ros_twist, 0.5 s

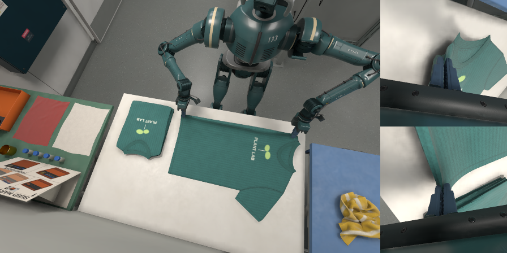R 410 -312 875, 42 1 -91, 91 0 42, 3. L 406 322 876, 42 0 -91, 91 0 42, 4. Base. Camera 835 -108 1886, -33 -14 -93, -23 97 -6

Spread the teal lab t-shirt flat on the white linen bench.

right_twist: {linear: {x: -0.073, y: -0.002, z: -0.065}, angular: {x: 0.00, y: -0.21, z: 0.00}}
right_gripper: {position: 0.003}
left_twist: {linear: {x: -0.071, y: 0.001, z: -0.064}, angular: {x: 0.00, y: -0.21, z: 0.00}}
left_gripper: {position: 0.002}
cmd_vel: {linear: {x: 0.000, y: 0.000}, angular: {z: 0.000}}
